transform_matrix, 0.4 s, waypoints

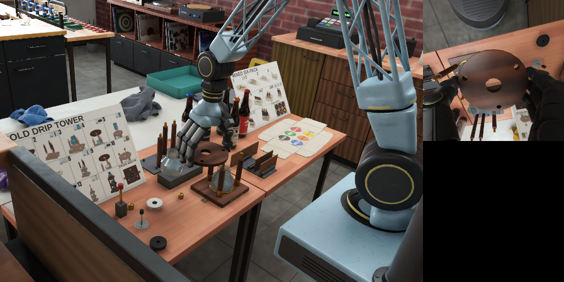R 566 42 213, 0 1 -100, 22 98 1, 138, tips 0 -81 176, 30 73 178, 0 80 179, -30 74 178. Base. Camera -95 791 772, 58 -67 -46, -72 -69 10
matrix: -0.975 0.221 0.002 0.566 0.221 0.975 0.008 0.042 -0.001 0.008 -1.000 0.213; gripper: 0.138; thumb: 0.000 -0.081 0.176; index: 0.030 0.073 0.178; middle: 0.000 0.080 0.179; ring: -0.030 0.074 0.178
base: 0.000 0.000 0.000

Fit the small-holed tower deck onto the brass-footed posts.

matrix: -0.975 0.223 0.002 0.580 0.223 0.975 0.001 -0.080 -0.002 0.002 -1.000 0.196; gripper: 0.123; thumb: 0.000 -0.049 0.180; index: 0.030 0.053 0.180; middle: 0.000 0.062 0.182; ring: -0.030 0.053 0.180
